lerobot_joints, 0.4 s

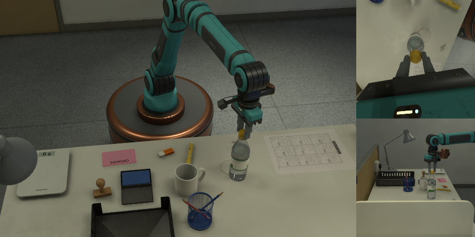R joints -16 22 71 0 88 -93, 844 218 220, -1 0 -100, -95 -32 1, 31. Camera 1861 -124 1191, -75 9 -66, 12 99 0
{"j1.pos": -15.6, "j2.pos": 21.6, "j3.pos": 70.8, "j4.pos": -0.1, "j5.pos": 87.7, "j6.pos": -92.8, "grip.pos": 28}

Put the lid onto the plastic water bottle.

{"j1.pos": -15.6, "j2.pos": 21.4, "j3.pos": 71.4, "j4.pos": 0.0, "j5.pos": 87.0, "j6.pos": -38.6, "grip.pos": 0}
